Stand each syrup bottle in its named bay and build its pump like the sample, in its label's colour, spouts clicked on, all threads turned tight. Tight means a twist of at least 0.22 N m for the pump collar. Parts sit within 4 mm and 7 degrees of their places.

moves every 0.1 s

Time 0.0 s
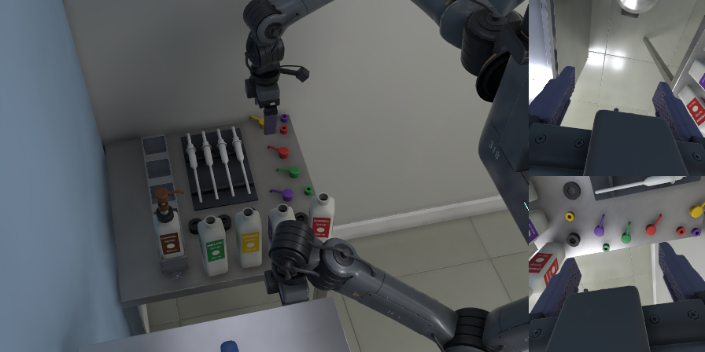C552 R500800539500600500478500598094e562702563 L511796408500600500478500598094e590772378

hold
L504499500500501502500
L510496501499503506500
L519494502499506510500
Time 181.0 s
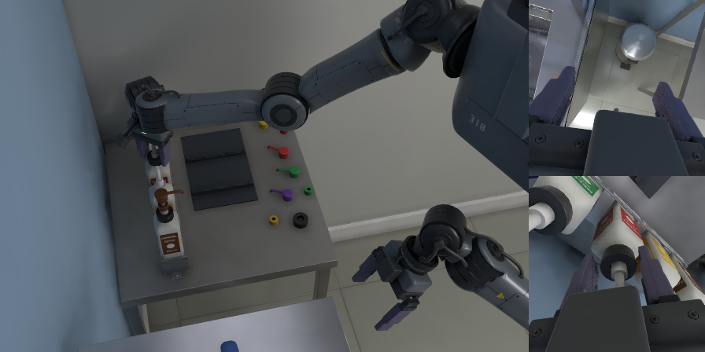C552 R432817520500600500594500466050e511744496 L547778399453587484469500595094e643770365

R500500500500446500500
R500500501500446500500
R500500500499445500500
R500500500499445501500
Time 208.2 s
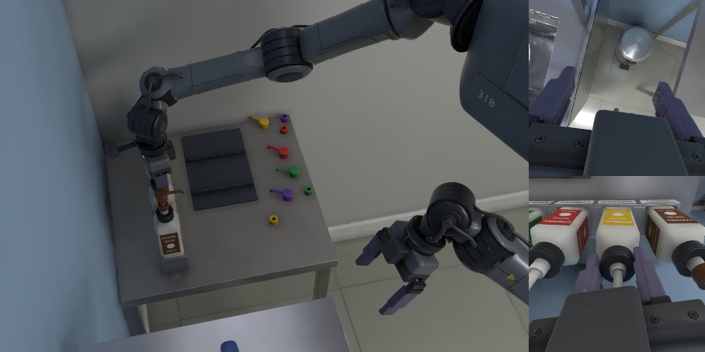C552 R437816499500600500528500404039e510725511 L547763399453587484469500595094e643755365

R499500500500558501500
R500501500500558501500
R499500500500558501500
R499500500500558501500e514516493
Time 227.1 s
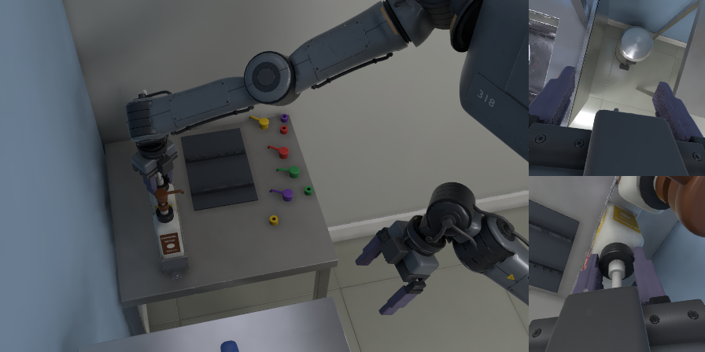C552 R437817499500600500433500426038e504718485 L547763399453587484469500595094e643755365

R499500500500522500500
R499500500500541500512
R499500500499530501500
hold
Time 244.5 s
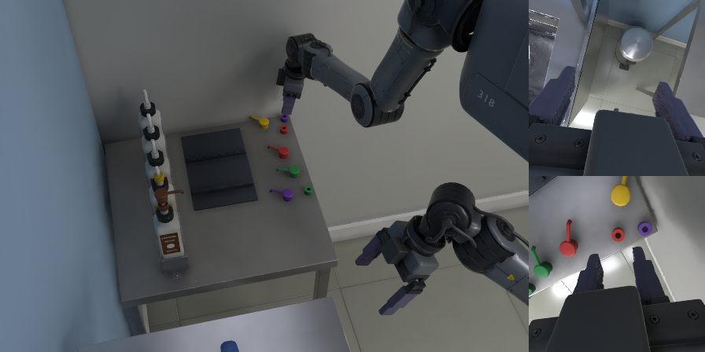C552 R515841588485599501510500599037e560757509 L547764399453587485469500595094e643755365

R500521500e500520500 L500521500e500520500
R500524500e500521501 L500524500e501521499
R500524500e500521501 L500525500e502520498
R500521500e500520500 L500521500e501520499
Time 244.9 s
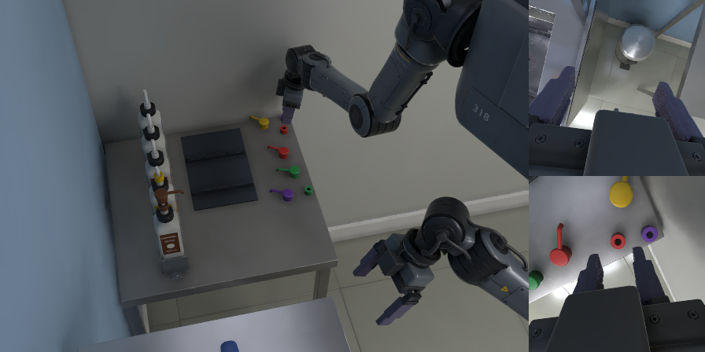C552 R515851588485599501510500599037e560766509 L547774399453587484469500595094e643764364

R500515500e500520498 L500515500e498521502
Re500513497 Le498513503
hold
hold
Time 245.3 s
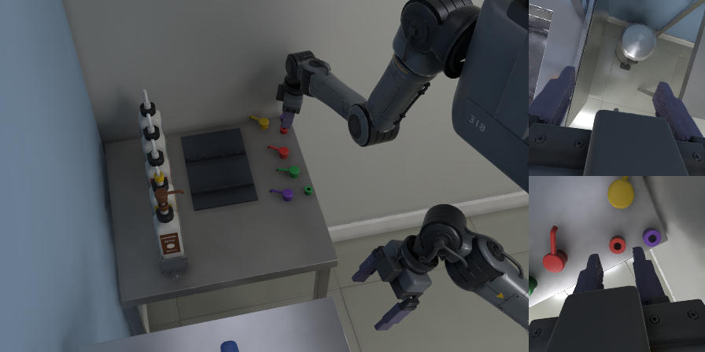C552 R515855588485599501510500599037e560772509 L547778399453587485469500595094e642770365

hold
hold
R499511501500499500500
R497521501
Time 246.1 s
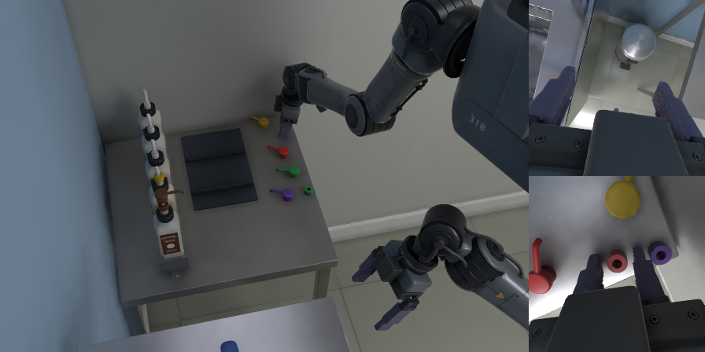C552 R514866588485599501509500600037e558770515 L547778399453587485469500595094e643770365

hold
R500500500500500500462
hold
hold
hold
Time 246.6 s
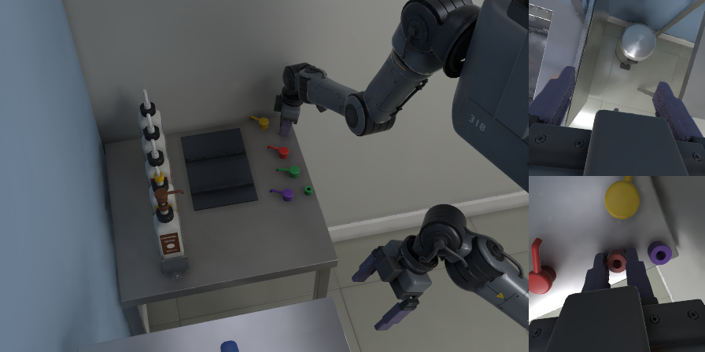C552 R514866588485599501509500600022e558770515 L547778399453587484469500595094e643770365

hold
hold
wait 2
R499495499
R496489496
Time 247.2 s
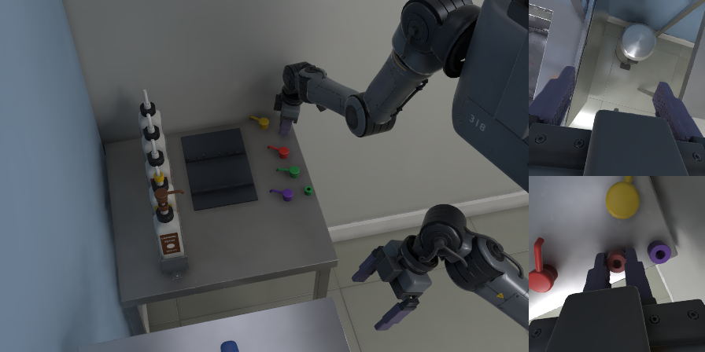C552 R514864588485599501509500600021e558770514 L547778399453587484469500595094e643770365

R488480489
R480471481
R471464472500499500500
R465462466500496500500
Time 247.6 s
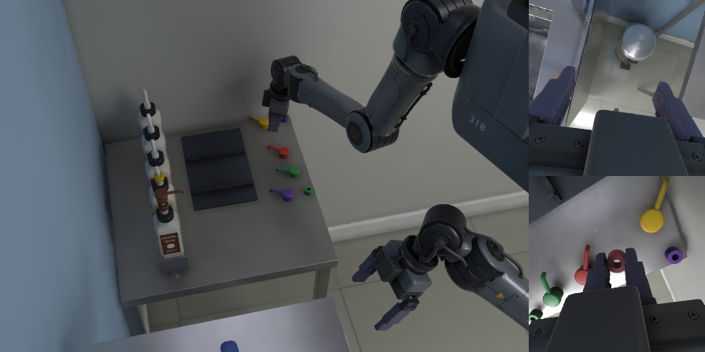C552 R506853580485599502509500600021e559772505 L547778399453587484469500595094e642770365

R461462464500494500500
R460463463500492500500
R460463463500491500500
R460464463499491500500
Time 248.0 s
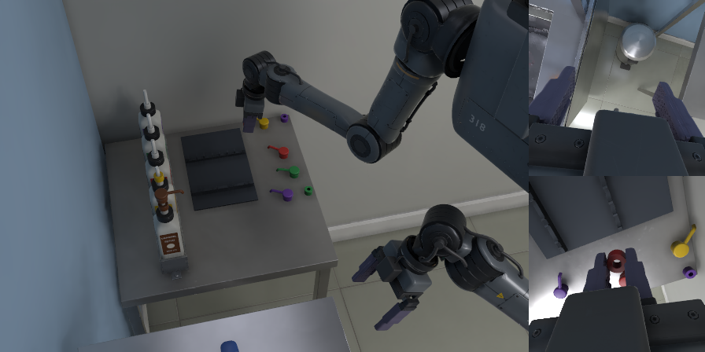C552 R486834562485599500496499600021e559773499 L547778399453587484469500595094e642770365

R459465463499491500500
R459465463500491500500
R459465463500491500500
R460465463500491500500
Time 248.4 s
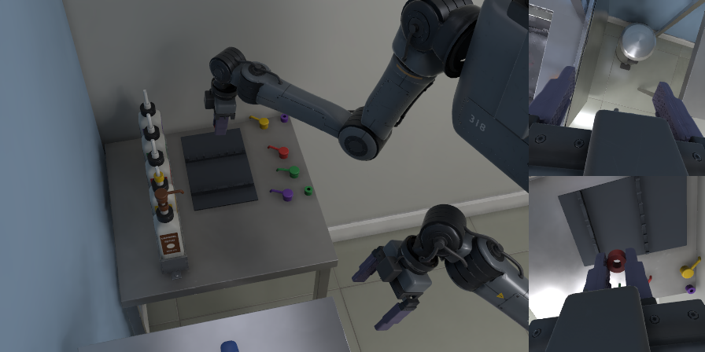C552 R468818546486599499482499598021e554772500 L547778399453587484469500595094e642770365

R459464463500491500500
R459465462499491500500
R459466463499493500500
R459466464499495501500
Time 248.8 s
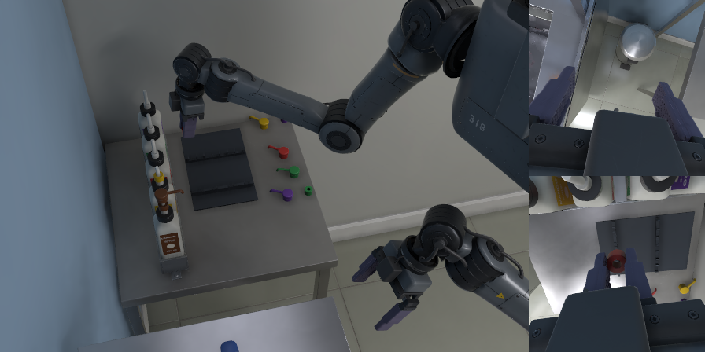C552 R450803529486599497470499596021e542767501 L547778399453587484469500595094e643770365

R459472467
R462480472499499500500
R470491483
R480500493
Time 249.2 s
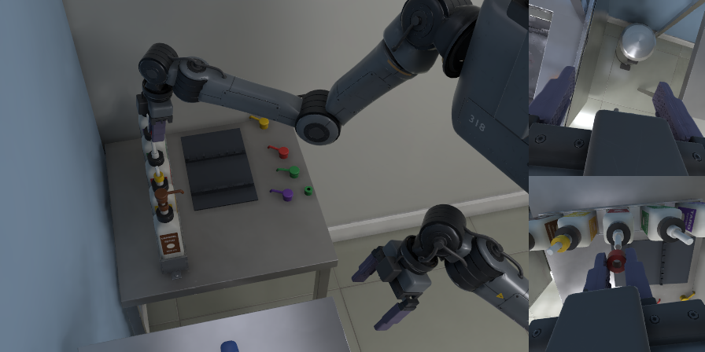C552 R434796520486599495469500595021e529760501 L547778399453587484469500595094e643770365

R491504498
hold
hold
hold
R500502501
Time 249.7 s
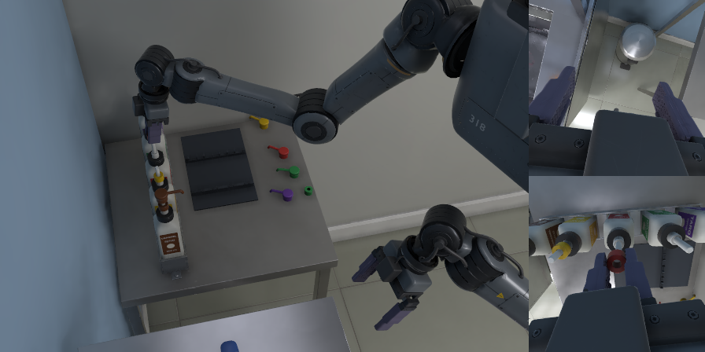C552 R433797519486599495469500595021e527759500 L547778399453587484469500595094e643770365

R500505501
R500508501
R500510500
R500507500
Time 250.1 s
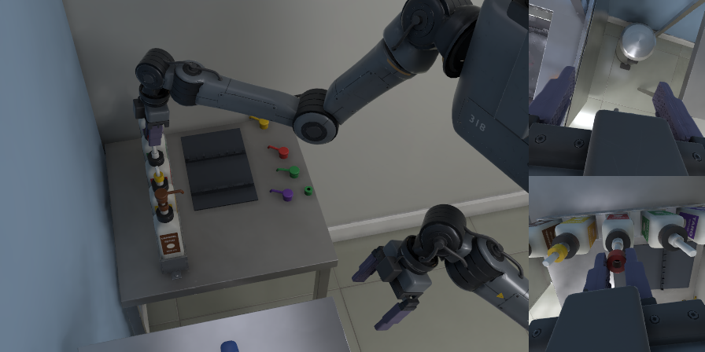C552 R433800520486599495469500595021e527759500 L547778399453587484469500595094e643770365

hold
hold
hold
R500510500
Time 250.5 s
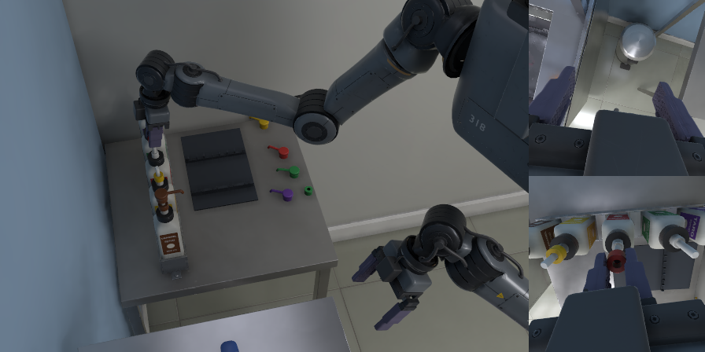C552 R433801520486599495469500595021e528759500 L547778399453587484469500595094e643770365

R500520500
R501520500
R500514500
R499509500
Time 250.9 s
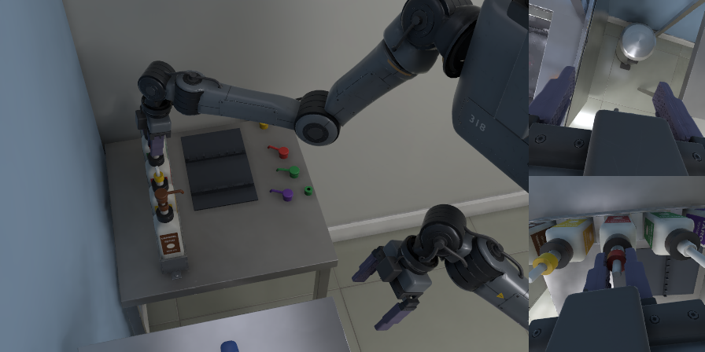C552 R433809520486599495469500595021e528760500 L547778399453587484469500595094e643770365

R500505500500500500517
hold
hold
hold
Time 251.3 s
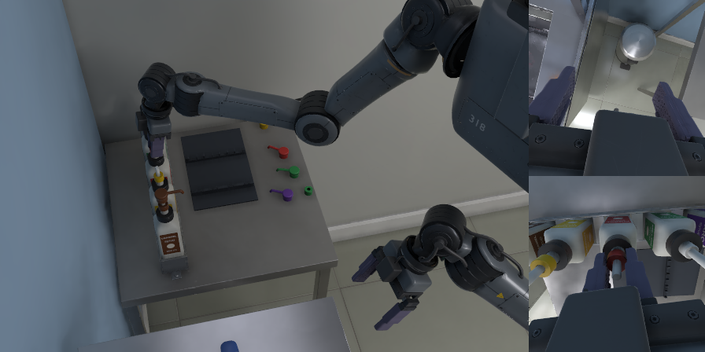C552 R433809520486599495469500595030e528760500 L547778399453587484469500595094e643770365

hold
hold
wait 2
R507502502
R517505505500499500500
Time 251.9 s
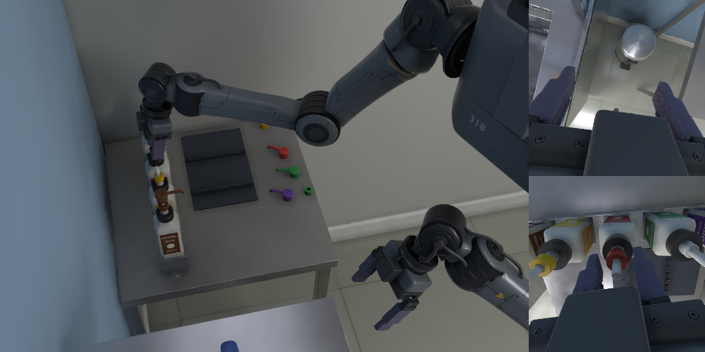C552 R434809520486599495469500595038e529760500 L547778399453587484469500595094e643770365

R529511508501495500500
R538515509502490500500
R548521510504482499500
R557527511507475498500
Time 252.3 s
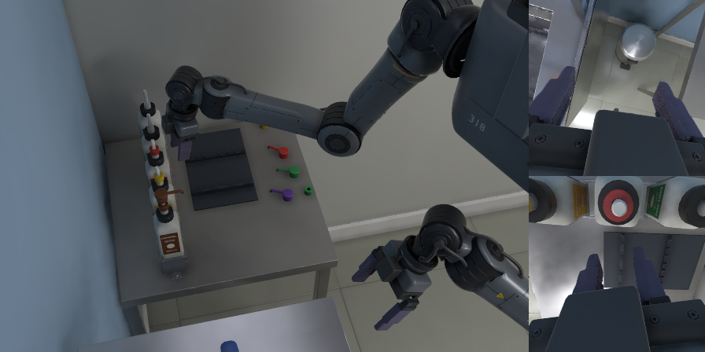C552 R447814523486599496458498591038e544768498 L547778399453587484469500595094e643770365

R561530509508473497500
R562532506508472496500
R561532503507471495500
R561532503507471494500
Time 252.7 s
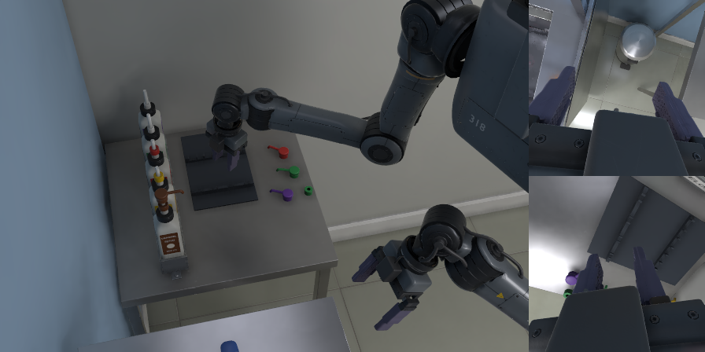C552 R478830526492600504421491560038e568774498 L547778399453587484469500595094e643770365

R561533503507472494500
R561532502506472494500
R561531503505474494500e552492513
R561530504504479494500
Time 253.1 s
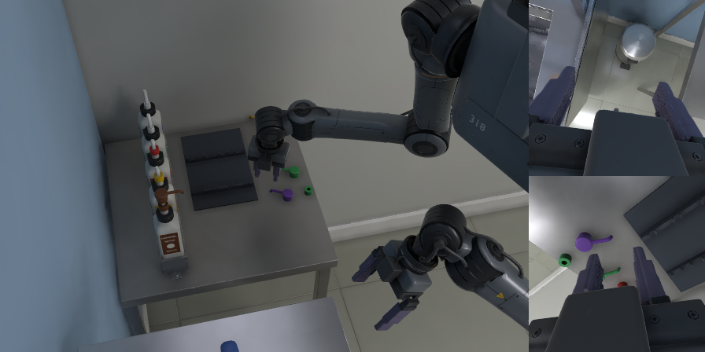C552 R505844527498599512402496521038e592773504 L547778399453587485469500595094e643770365

R559528506503487495500
R553524507502495497500
R538517506
R523511504
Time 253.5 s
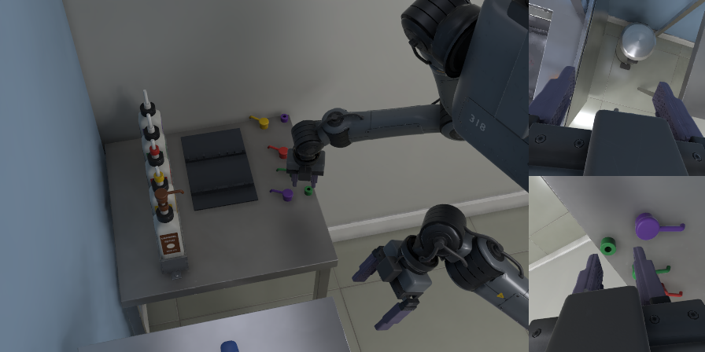C552 R527854530502599515400500509038e609767509 L547778400453587485469500595094e643770365

R509505503
R502501501
hold
hold
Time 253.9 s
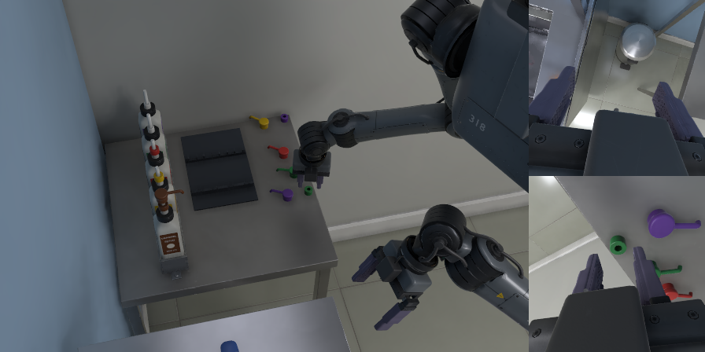C552 R530855530502599515400500510038e611766509 L547778399453587484469500595094e643770365

R500510502
R499520504
R499523504
R500520503
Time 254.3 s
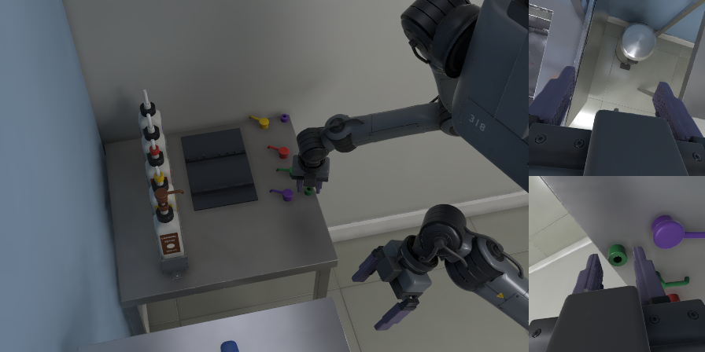C552 R530863532502599515400500510038e608767512 L547778399453587484469500595094e643770365

R500512502
hold
hold
R500500500500500500462
hold
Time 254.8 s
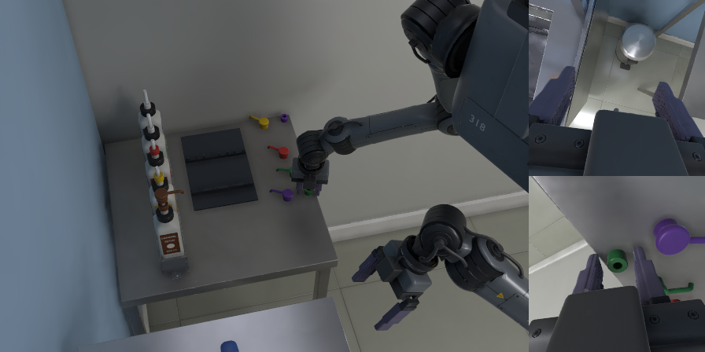C552 R530865532502599515400500510038e607767513 L547778399453587484469500595094e643770365

hold
hold
hold
hold
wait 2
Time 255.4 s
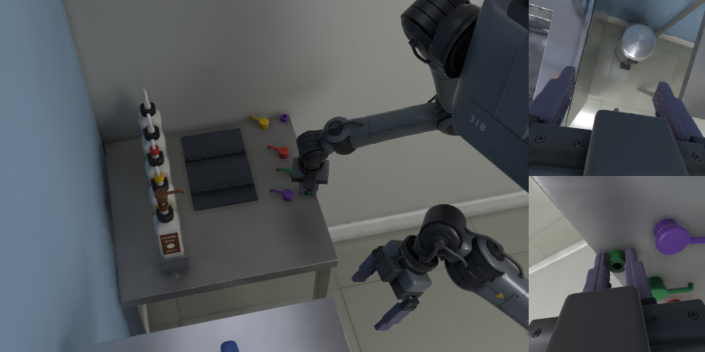C552 R530865532502599515400500510021e607767513 L547778399453587484469500595094e643770365

R499494500
R495487500
R486479501
R475472501
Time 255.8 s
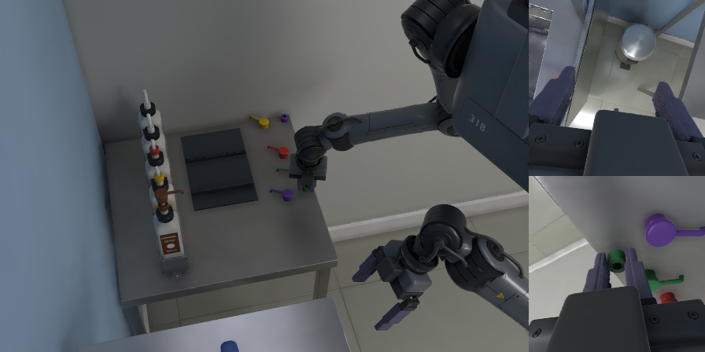C552 R527860532502599515400500510021e606767512 L547778399453587484469500595094e643770365

R463467502
R456465503
R450463503
R448462503
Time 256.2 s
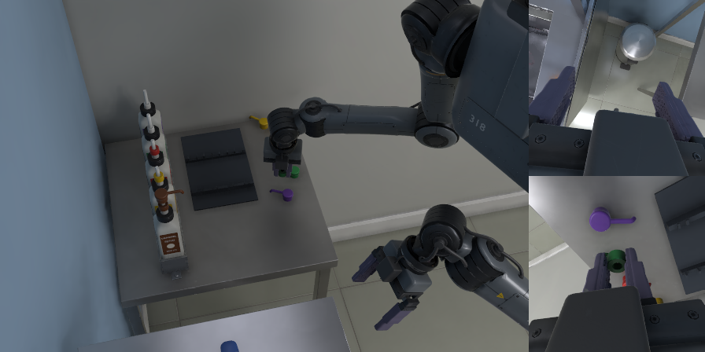C552 R508845533502599515400500510021e593772507 L547778399453587484469500595094e643769365

R447462503
R447462503
R447462503
R447463503
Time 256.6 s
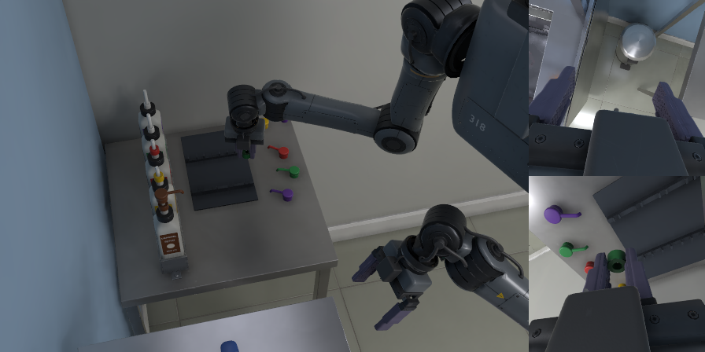C552 R485828535502599515400500510021e571774506 L547778399453587484469500595094e643769365

R447463504
R447463504
R446463503
R446463503500500501500
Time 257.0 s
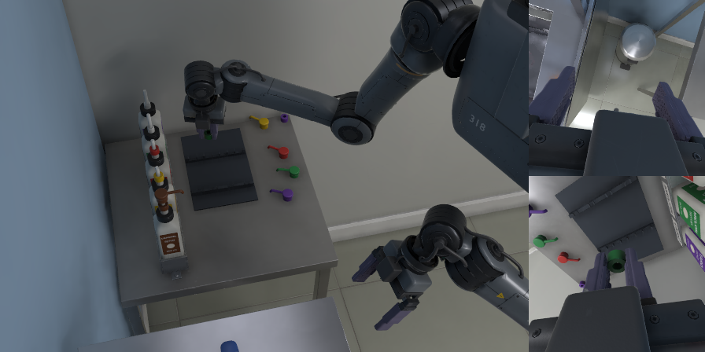C552 R461811537502599515400501510021e547768509 L547778399453587484469500595094e643769365

R446464504
R447467504
R448474504
R453483505
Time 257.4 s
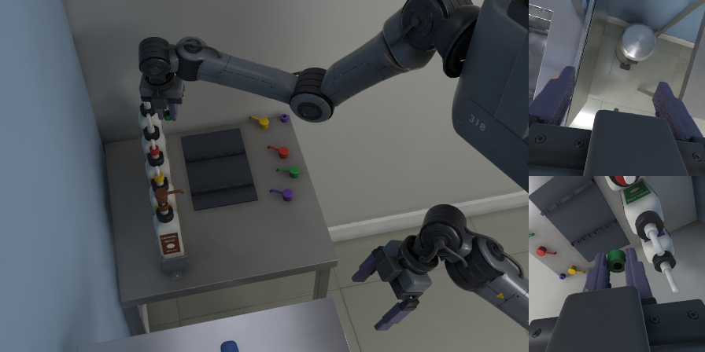C552 R438797539502599515400500510021e524754514 L547778399453587484469500595094e643769365

R468494505
R482502503
R492505501
R497502500
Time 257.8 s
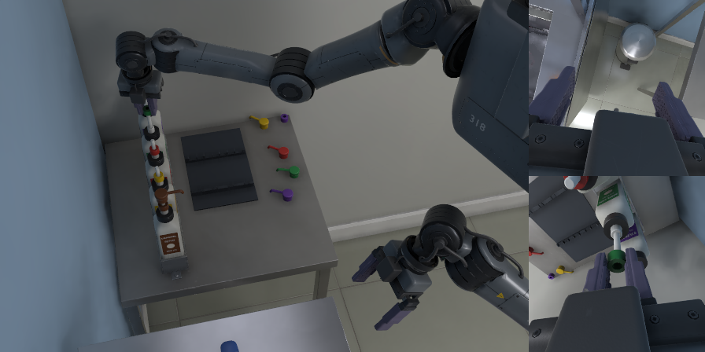C552 R428796541501599515400500510021e515744517 L547778399453587484469500595094e643769365

hold
hold
hold
hold
R500503500
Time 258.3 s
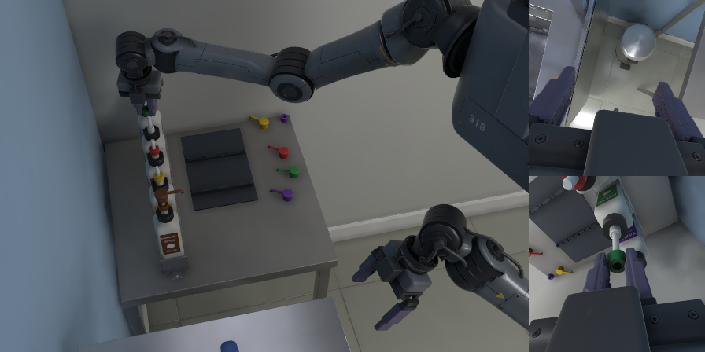C552 R428796541501599515400500510021e515744517 L547778399453587484469500595094e643770365

R501507500
R501509500
R500510500
R500506500
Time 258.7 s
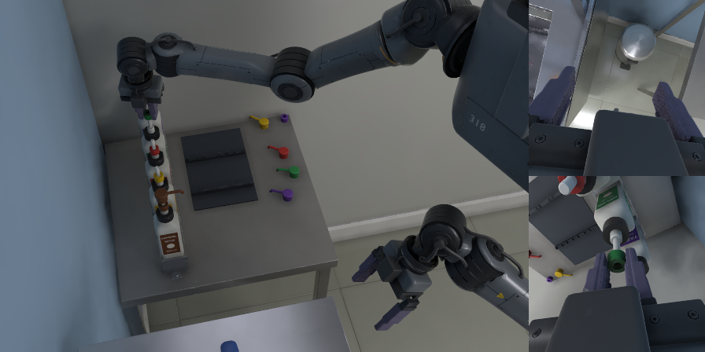C552 R428800541501599515400500510021e515744517 L547778399453587484469500595094e643770365

hold
R500500500
hold
R500502500
R500510500
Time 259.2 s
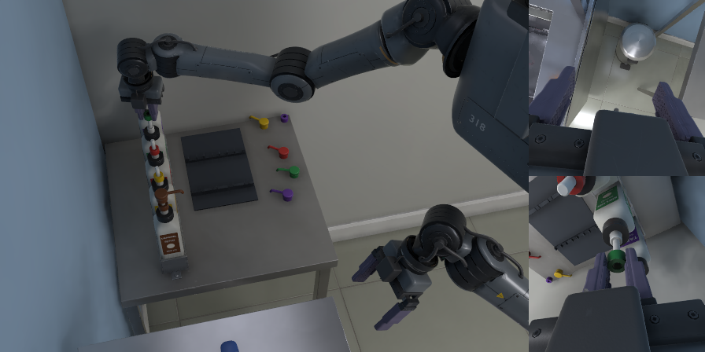C552 R428801541501599515400500510021e516744517 L547778399453587484469500595094e643770365

R500519500
R500519500
R500514500
R500509500
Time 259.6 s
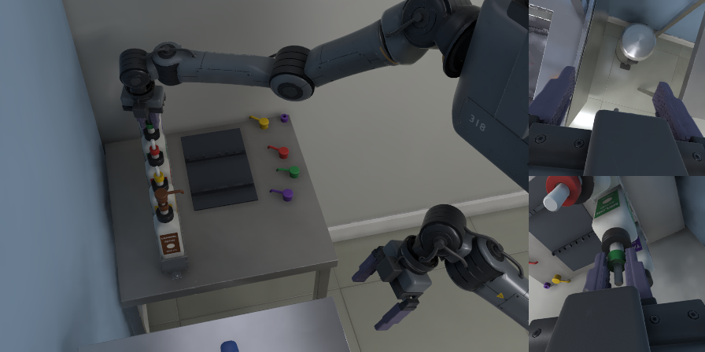C552 R428809541501599515400500510021e515744517 L547778399453587484469500595094e643770365

R500505500500500500516
hold
hold
hold
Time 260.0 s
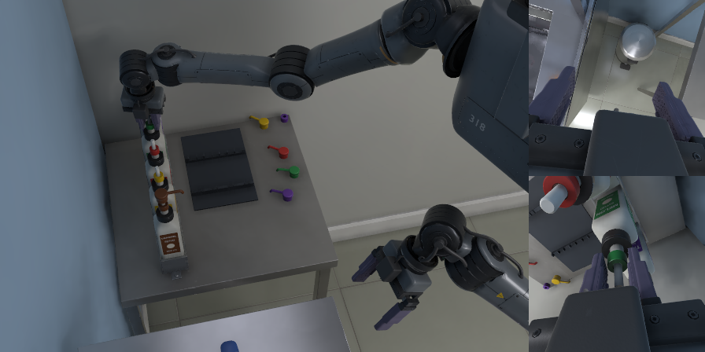C552 R428809541501599515400500510034e515744518 L547778399453587484469500595094e643769365

hold
L500500500
hold
hold
R501495505
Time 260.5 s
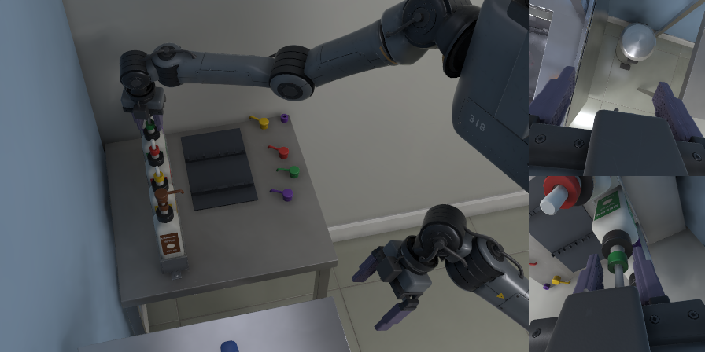C552 R428809541501599515400500510037e515744517 L547778399453587484469500595094e643770365

R503489512500502500500
R509486520500507501500
R517489524501512502500
R530501527502524504500
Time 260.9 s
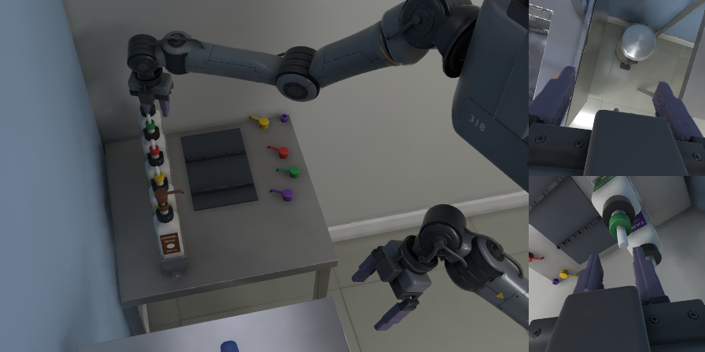C552 R434804550501599516403497524037e519747520 L547778399453587485469500595094e643770365

R541512528502535506500
R548521527503542508500
R549524526504546510500
R549525526504547511500
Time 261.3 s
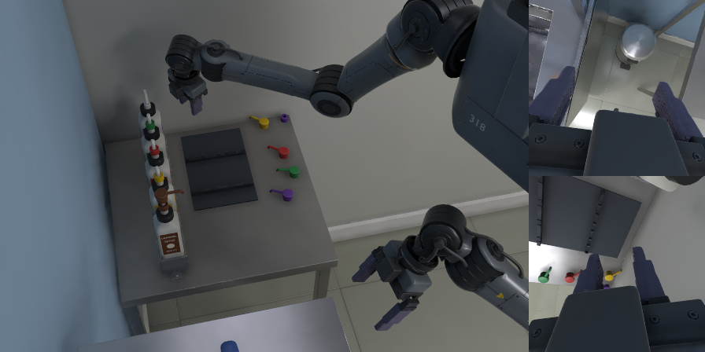C552 R455813562499598520440483578037e538761521 L547778399453587485469500595094e643770365

R548526526504546512500
R548526525504546513500
R549526525503546513500e539514492
R548527525502546514500
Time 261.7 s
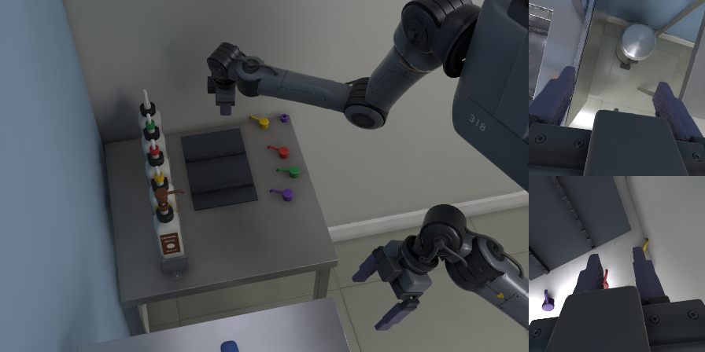C552 R476825573496596527509474596037e558769520 L547778399453587485469500595094e643770365

R547527524502546515500
R547529524502545516500
R545531524502544517500
R543534523502544517500
